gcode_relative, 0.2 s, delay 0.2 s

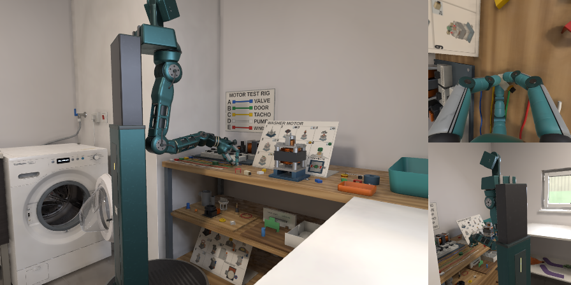R 470 -4 36, 62 -12 -78, -76 17 -63, 9, tips 0 -7 148, 14 8 152, -13 8 152. Base. Camera -374 -1225 296, 50 86 -10, 87 -50 0

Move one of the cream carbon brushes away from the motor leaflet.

G91 G1 X0.2 Y0.1 Z-4.0 A0.0 B0.0 C0.0 S0.0
M100 (index) 1.0 1.0 0.7
M100 (middle) -1.0 1.0 0.6
